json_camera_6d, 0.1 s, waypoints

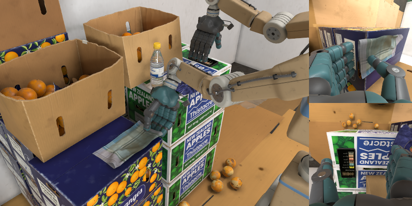R 280 -276 1382, 0 82 57, -70 41 -59, 156, tips 0 -96 181, 43 93 184, 14 93 184, -14 93 184, -43 93 184. L -10 98 1123, -40 91 2, -49 -19 -85, 38, tips 0 34 181, 43 -30 184, 14 -30 184, -14 -30 184, -43 -30 184. Camera 1569, 0 -82 -57
{"right": {"position": [0.280, -0.276, 1.382], "rotation": [0.718, 0.395, -0.574, -0.696, 0.412, -0.587], "gripper": 0.156, "thumb": [0.000, -0.096, 0.181], "index": [0.043, 0.093, 0.184], "middle": [0.014, 0.093, 0.184], "ring": [-0.014, 0.093, 0.184], "little": [-0.043, 0.093, 0.184]}, "left": {"position": [-0.010, 0.098, 1.123], "rotation": [0.775, 0.357, -0.522, -0.486, -0.193, -0.853], "gripper": 0.038, "thumb": [0.000, 0.034, 0.181], "index": [0.043, -0.030, 0.184], "middle": [0.014, -0.030, 0.184], "ring": [-0.014, -0.030, 0.184], "little": [-0.043, -0.030, 0.184]}}

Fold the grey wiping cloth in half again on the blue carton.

{"right": {"position": [0.280, -0.277, 1.381], "rotation": [0.716, 0.399, -0.573, -0.698, 0.410, -0.587], "gripper": 0.156, "thumb": [0.000, -0.096, 0.181], "index": [0.043, 0.093, 0.184], "middle": [0.014, 0.093, 0.184], "ring": [-0.014, 0.093, 0.184], "little": [-0.043, 0.093, 0.184]}, "left": {"position": [-0.019, 0.100, 1.110], "rotation": [0.774, 0.358, -0.522, -0.488, -0.188, -0.852], "gripper": 0.027, "thumb": [0.000, 0.026, 0.181], "index": [0.043, -0.022, 0.184], "middle": [0.014, -0.022, 0.184], "ring": [-0.014, -0.022, 0.184], "little": [-0.043, -0.022, 0.184]}}
